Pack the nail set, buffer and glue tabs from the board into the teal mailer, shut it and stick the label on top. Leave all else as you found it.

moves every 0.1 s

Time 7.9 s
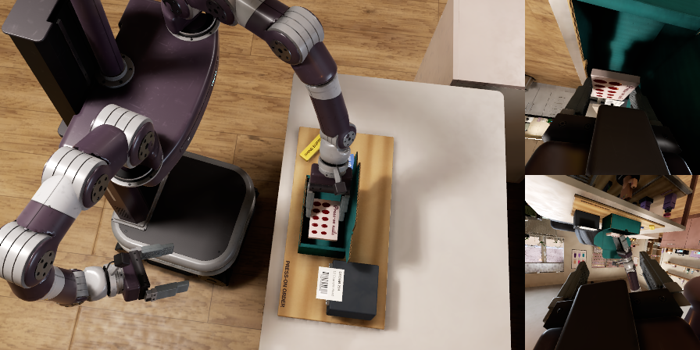C567 R455833335588537529460527587094e402742318 L538853372494583444599500489069e516746428

hold
hold
L501514500
L502529500500499500500
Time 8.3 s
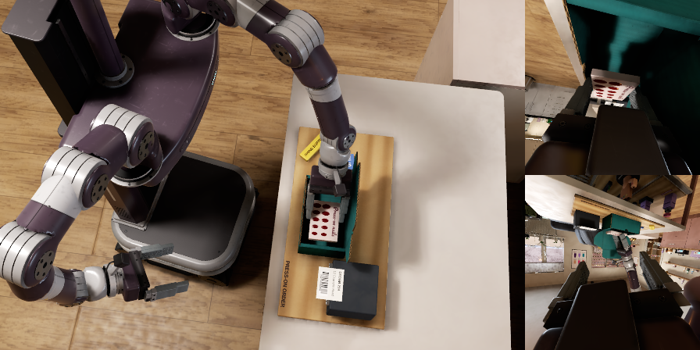C567 R454833335588537529460527587094e402742318 L539858371494583444599500489069e516749427

L502536501
L502535501
L501529501
L500521502500500499506
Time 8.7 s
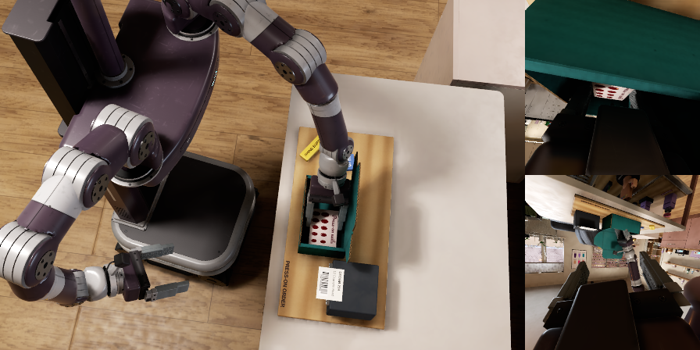C567 R455833335588537529460527587094e402742318 L540871371494583444599500489071e518762426

L500511502
hold
hold
hold
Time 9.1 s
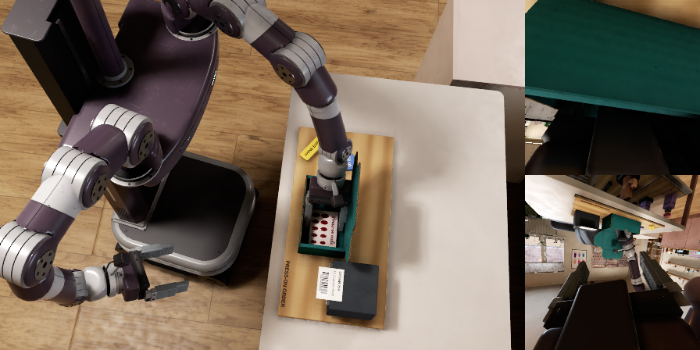C567 R454833335588537529460527587094e402742318 L540873371494583444599500489074e518765426

L498485501
L498468502500500500477
L498454504
L497452511
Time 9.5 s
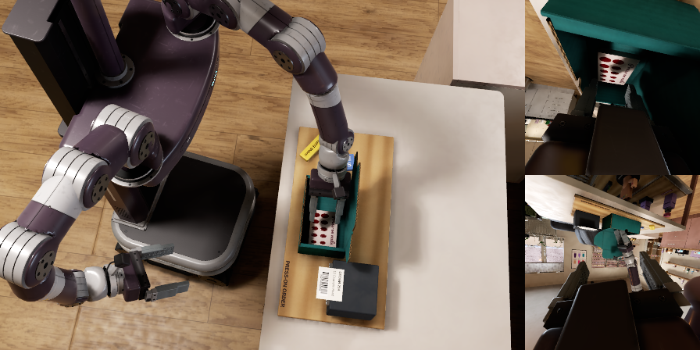C567 R455833335588537529460527587094e402742318 L539862372495583444599499490051e517754427

Re500500501 L499466528499502501500e504464517
L501484545498503501500
L502496553498504501500
L502500555498504501500
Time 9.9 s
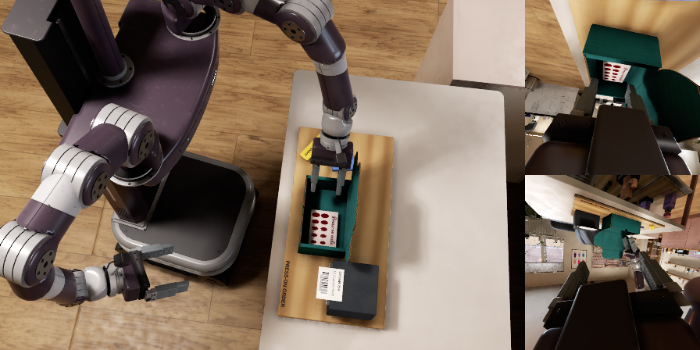C567 R455833335588537529460527587094e402742318 L540853391492582443599499485051e520743437

L502501555498504501500
L501502554498505501500
L498504550499510501500
L496507544499515501500
